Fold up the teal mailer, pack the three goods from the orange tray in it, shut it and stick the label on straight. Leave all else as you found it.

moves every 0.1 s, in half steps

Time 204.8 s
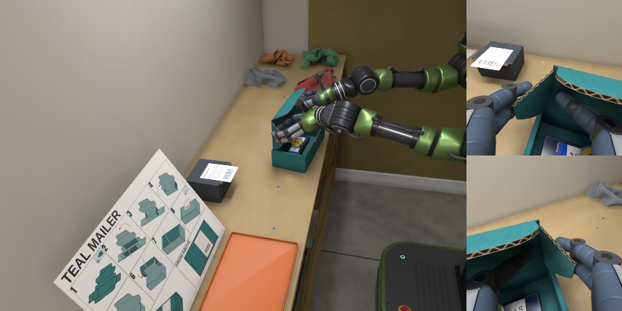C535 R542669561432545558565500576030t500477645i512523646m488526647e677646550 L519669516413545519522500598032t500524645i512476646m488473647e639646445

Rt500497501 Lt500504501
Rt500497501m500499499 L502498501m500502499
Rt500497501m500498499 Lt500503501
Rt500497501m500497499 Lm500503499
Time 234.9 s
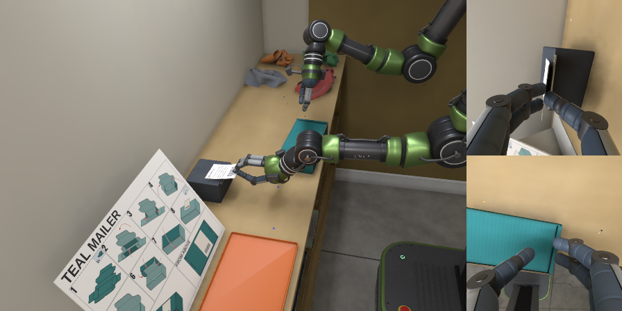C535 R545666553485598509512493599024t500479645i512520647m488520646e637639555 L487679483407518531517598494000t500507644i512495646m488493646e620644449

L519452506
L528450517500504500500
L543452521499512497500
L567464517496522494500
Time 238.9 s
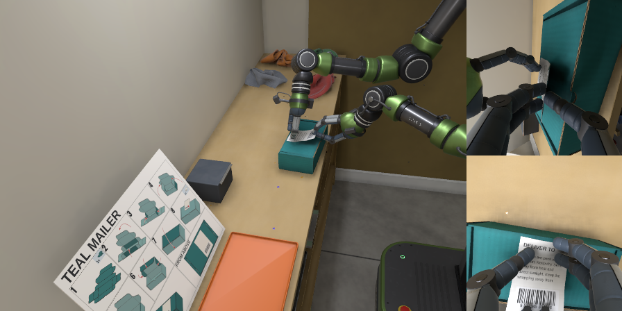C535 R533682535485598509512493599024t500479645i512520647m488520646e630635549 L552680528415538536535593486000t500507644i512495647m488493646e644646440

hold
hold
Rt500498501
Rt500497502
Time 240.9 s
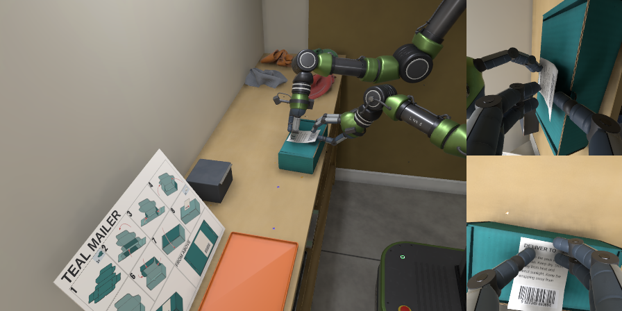C535 R533683535484598508512494599023t500480645i512520647m488520646e630635549 L553680528415538536535593486017t500520646i512485647m488486647e644646440

Rt500492502 L503500499
Lt500498500
L505500498
L505500498t500498500
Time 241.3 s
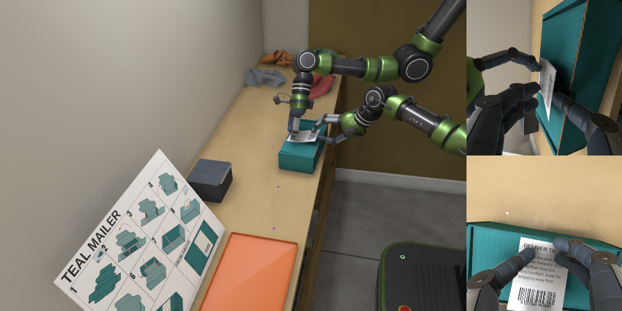C535 R533683535484598508512494599024t500480645i512520647m488520646e630635549 L553680528415538536535593486016t500518646i512485647m488486647e644646440

Rt500492503
L506498496t500498499
L508498497
Rt500491503
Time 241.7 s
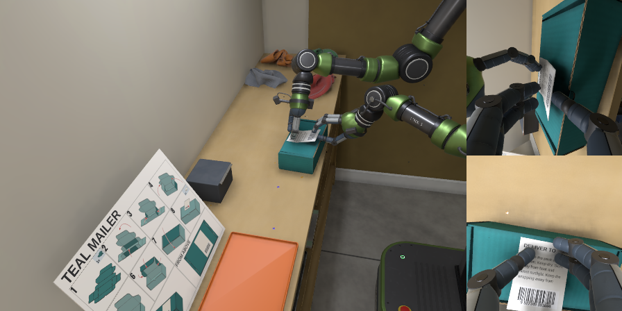C535 R533682535484598508512494599024t500480645i512520647m488520646e630635549 L553680527414537536535593486015t500518646i512485647m488486647e644646439

L508498497
L509498495
Rt500491502 L511498496
L511498496
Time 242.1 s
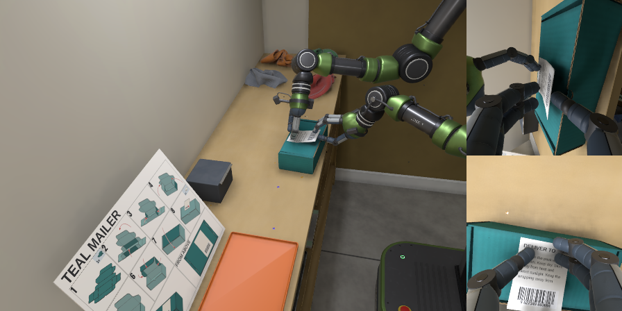C535 R533682535484598508512494599024t500479646i512520647m488520646e630635549 L554680527415538536535593485014t500517645i512485647m488486647e645646439

L509498495t500498499
L503500497t500499500
L503500497
hold
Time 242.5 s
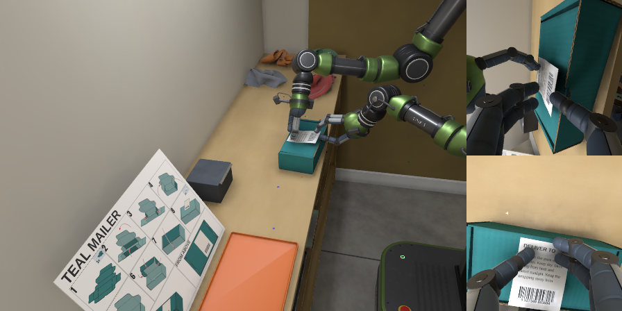C535 R533682535484598508512494599024t500479645i512520647m488520646e630635549 L555680527415538536535593486013t500516645i512485647m488486647e645646438

L505500498
L505500498
hold
hold
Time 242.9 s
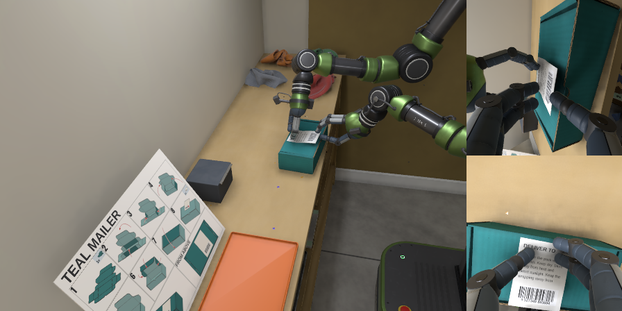C535 R533682535484598508512494599024t500479645i512520647m488520646e630635549 L556680527415538536535593486013t500516645i512485647m488486647e646646438

hold
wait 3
L498500499
hold
hold
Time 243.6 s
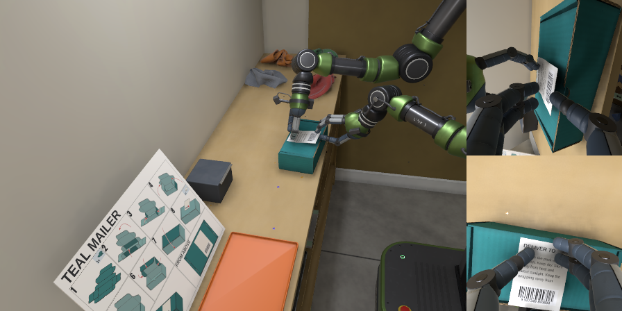C535 R533682535484598508512494599024t500479645i512520647m488520646e630635549 L556680527415538536535593486013t500516645i512485647m488486647e645646438

hold
L517498492
L532498483
L549494465
R503508499 L554488448
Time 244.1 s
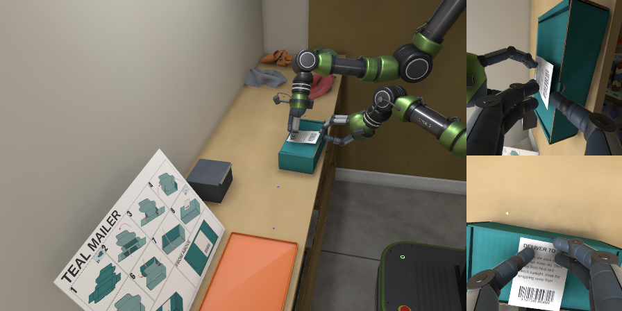C535 R533682535484598508512494599024t500479645i512520647m488520646e630635549 L560680524415538536535593485013t500516645i512485647m488486647e648645434

R505496498 L551478420
R511486496 L541464400
R525484487 L523444390
R541486481t500501500 L513432398
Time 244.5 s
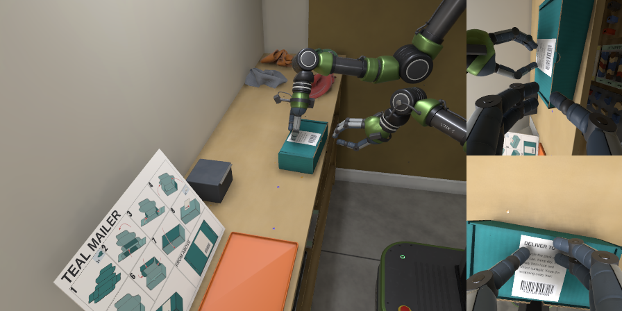C535 R534681535484598509512493599032t500472647i512520647m488520646e631636549 L567675509415538536535592485013t500516645i512485647m488486647e658642420

R546500481t500506499 L507446431
R536512488t500507498 L504470467
R520520496
R509522500
